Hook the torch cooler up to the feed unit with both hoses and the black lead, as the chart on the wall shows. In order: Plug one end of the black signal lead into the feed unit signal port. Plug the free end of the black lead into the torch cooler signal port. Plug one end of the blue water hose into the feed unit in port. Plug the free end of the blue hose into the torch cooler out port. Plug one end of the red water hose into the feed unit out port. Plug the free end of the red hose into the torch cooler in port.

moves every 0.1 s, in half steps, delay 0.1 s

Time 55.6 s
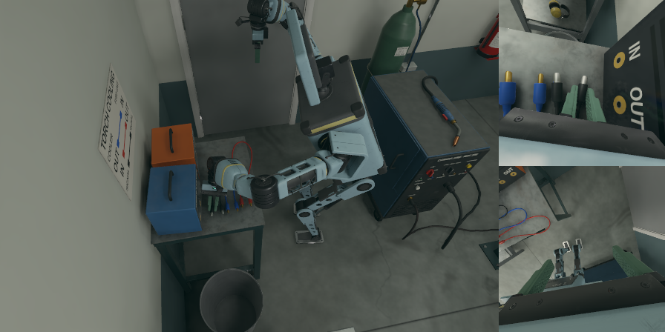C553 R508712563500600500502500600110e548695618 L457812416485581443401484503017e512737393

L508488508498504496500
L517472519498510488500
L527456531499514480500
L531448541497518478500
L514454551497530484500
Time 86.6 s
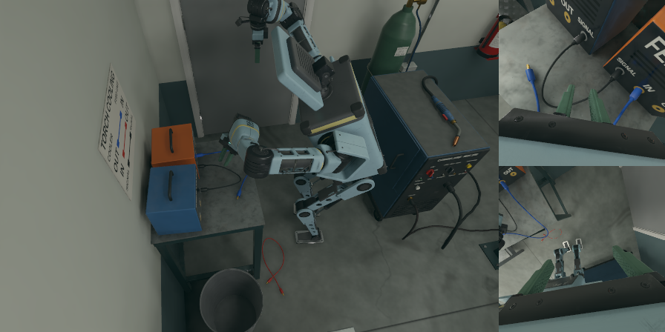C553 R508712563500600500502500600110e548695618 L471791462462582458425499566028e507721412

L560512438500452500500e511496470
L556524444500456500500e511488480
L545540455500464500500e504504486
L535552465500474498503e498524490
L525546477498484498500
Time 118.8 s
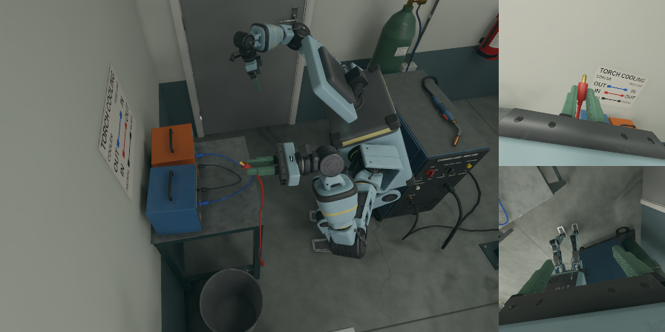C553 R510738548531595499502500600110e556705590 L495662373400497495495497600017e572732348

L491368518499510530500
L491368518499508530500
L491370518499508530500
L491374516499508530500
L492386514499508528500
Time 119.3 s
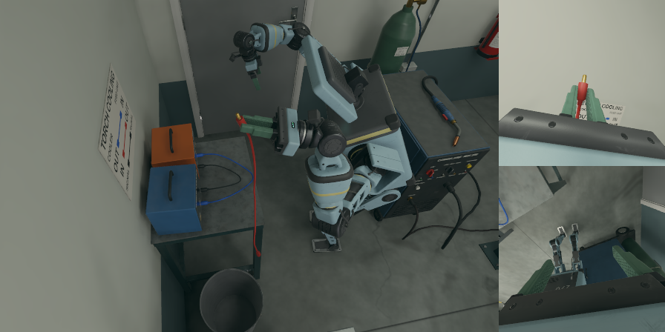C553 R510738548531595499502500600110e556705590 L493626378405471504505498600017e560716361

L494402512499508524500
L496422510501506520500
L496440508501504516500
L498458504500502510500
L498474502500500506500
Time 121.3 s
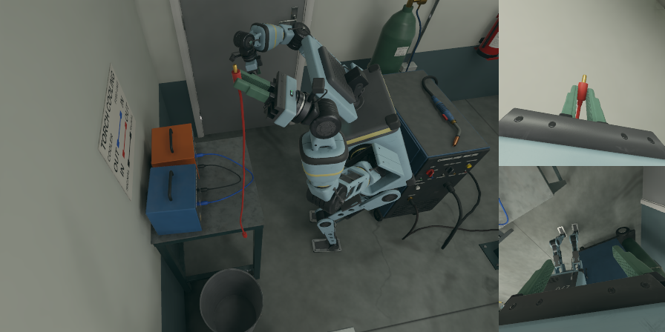C553 R510738548531595499502501600110e556705590 L492604381411454509510500599017e557704371

hold
hold
hold
hold
hold
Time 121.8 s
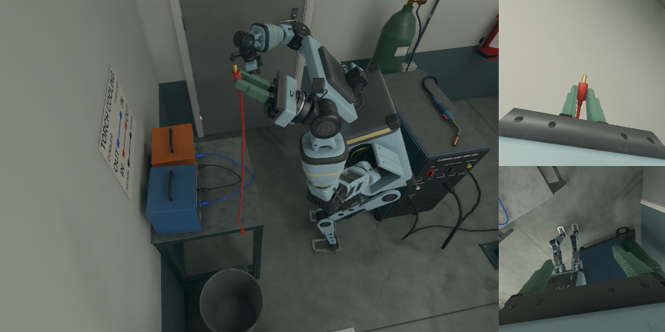C553 R510738548531595499502501600110e556705590 L492604381411454509510500599017e557704371

hold
hold
hold
hold
hold
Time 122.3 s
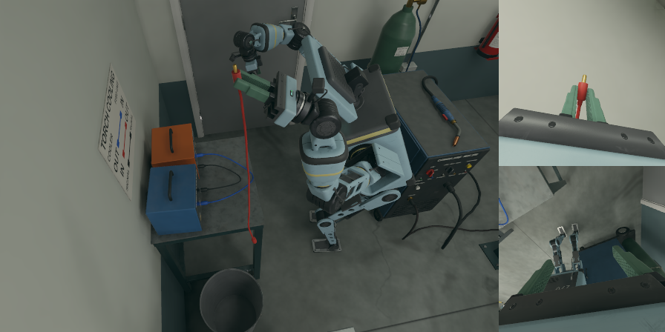C553 R510738548531595499502501600110e556705590 L492604381411454509510500599017e557704371

hold
hold
hold
hold
hold
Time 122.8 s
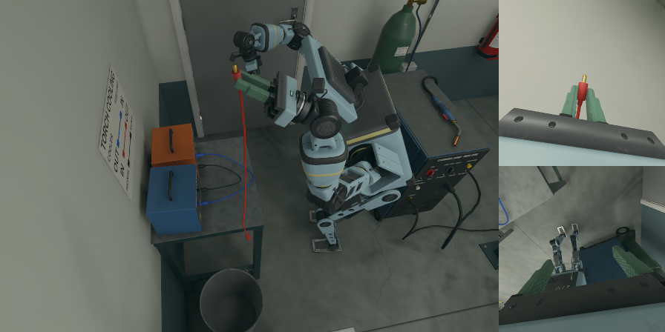C553 R510738548531595499502501600110e556705590 L492604381411454509510500599017e557704371

hold
hold
hold
hold
B502499500
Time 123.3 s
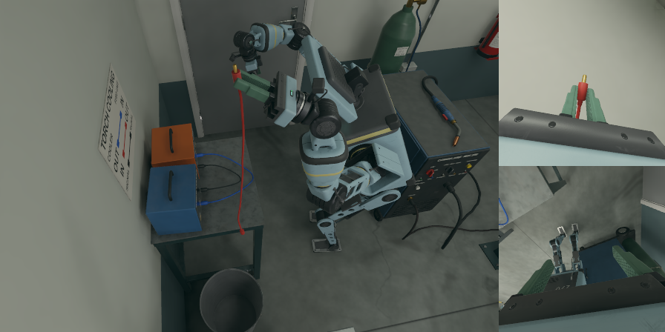C553 R510738548531595499502501600110e556705590 L492604381411454509510500599017e557704371

B504497500
B505496500
B506495500
B508495500
B509494500
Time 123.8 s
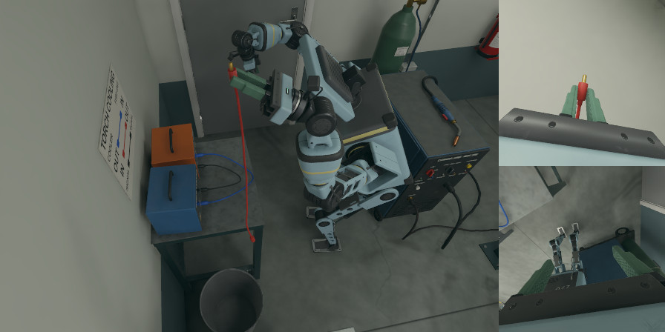C553 R507738550531595499502501600110e553705593 L489604383412454509510500599017e554704373

B510493500
B511492500
B512491500
B512491499
B513491499
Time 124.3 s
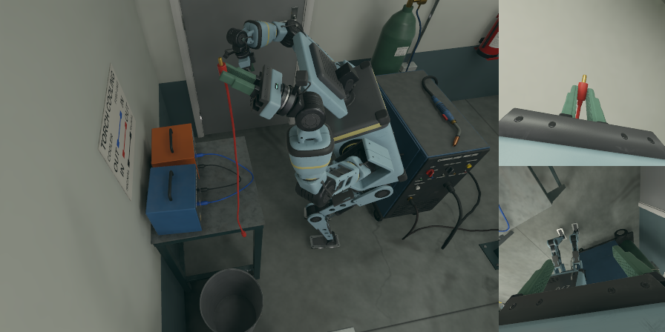C553 R501738555531595499502501600110e547705597 L482604388411454509510500599017e548704378

B513491500
B513491500
B512491500
L500500500 B511491500
B511492500
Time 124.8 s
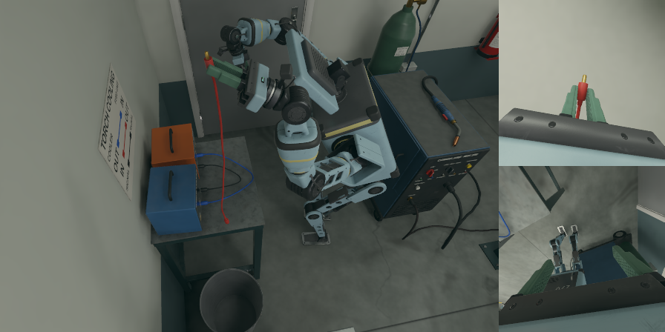C553 R494738560531595499502501600110e540705603 L476604393411454509510500599017e541704383

B510493500
B509494500
B508495500
B506495500
B505496500
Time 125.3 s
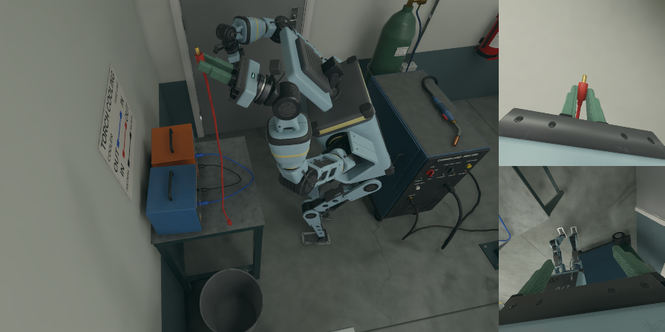C553 R490738563531595499502501600110e535705606 L471604396411454509510500599017e537704386

hold
B501499500
hold
hold
hold
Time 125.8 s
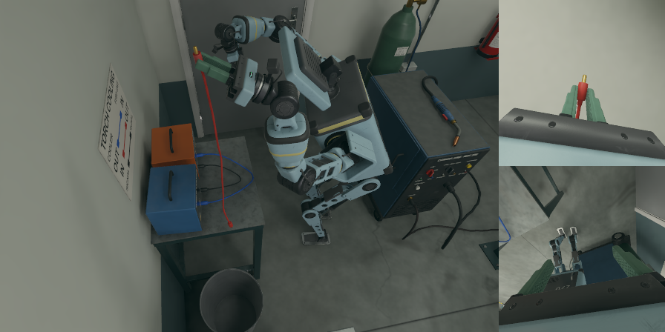C553 R489738564531595499502501600110e535705607 L470604397412454509510500599017e536704387

hold
hold
hold
hold
hold
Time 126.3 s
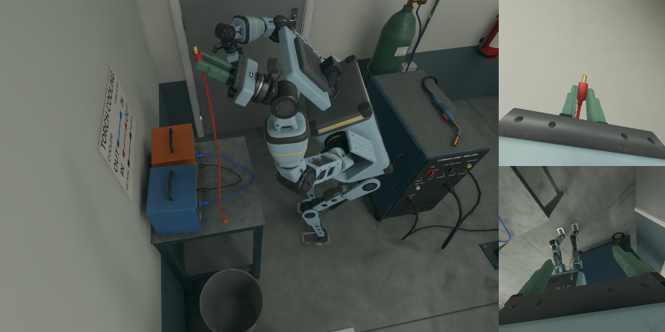C553 R489738564531595499502501600110e535705607 L470604397411454509510500599017e536704387

hold
hold
hold
hold
hold
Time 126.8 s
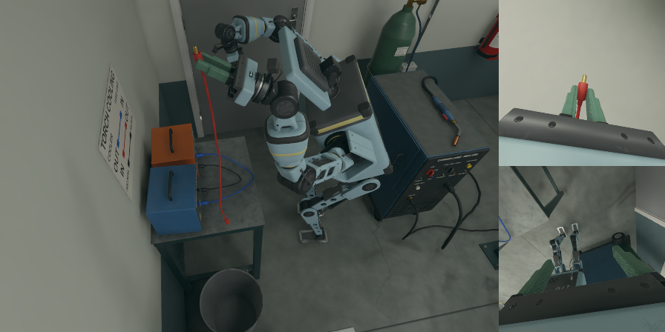C553 R489738564531595499502501600110e535705607 L470604397411454509510500599017e536704387

hold
hold
hold
L490504512
L477510523500498498500
L467514531
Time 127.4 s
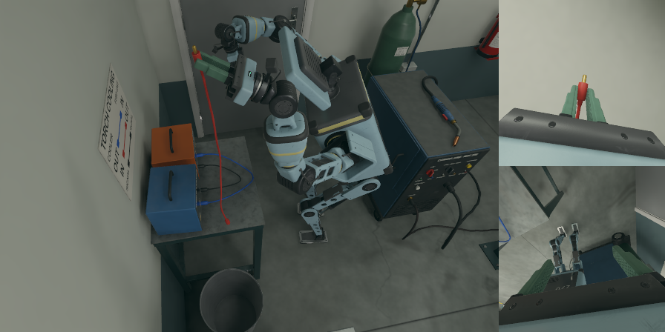C553 R489738564531595499502500600110e535705607 L468605399411455508510500600017e535704388

L467514535e490504508
L473522533498498498500e496506498
L479532527498498494500e498512492
L489546522498502488500
L498554516498504486500
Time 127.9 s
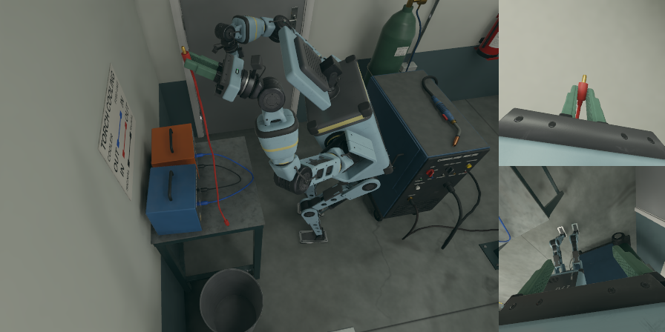C553 R489738564531595499502501600110e535705607 L461613408409460508509500600017e533707387

L506558514498506484500
L508564516497506480500
L511580522497506472500
L515594528495508466500
L515600530493508462500
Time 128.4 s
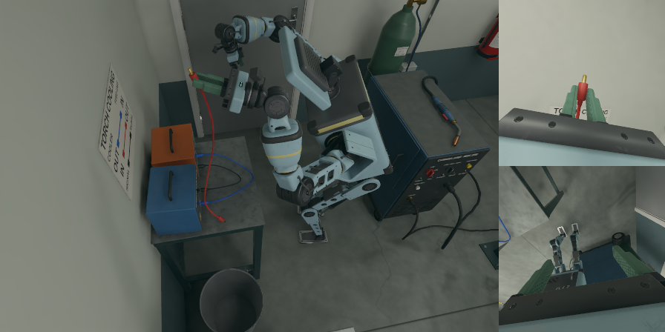C553 R489738564531595499502501600110e535705607 L464633413403481514515500599017e536715380

L515602532493508460500
L513602536493508462500
L509604540493508464500
L505608546493508466500
L500610550495508470500
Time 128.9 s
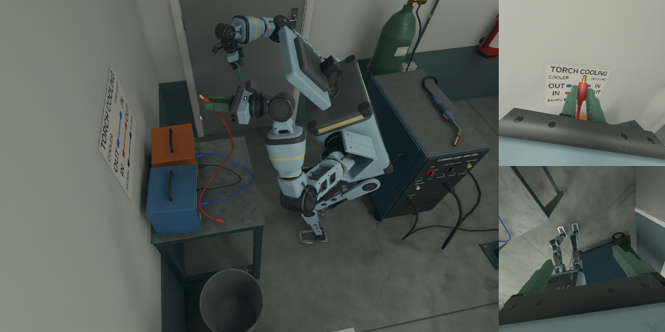C553 R489738564531595499502501600110e535705607 L468663423404516521522501598017e538720376

L494610554495506472500
L490610560493506474500
L490610564493506474500
L490610562493506472500
L488608562493506474500
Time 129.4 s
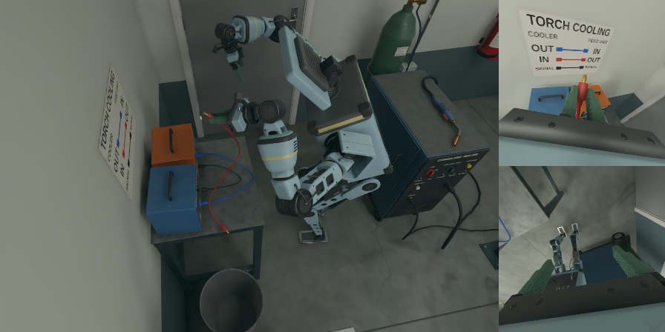C553 R489738564531595499502501600110e535705607 L466693439412541525527500596017e534727377

L488606564493506474500
L486604566495502476500
L486602568495496480500
L484600568495492482500
L484596570497490482500
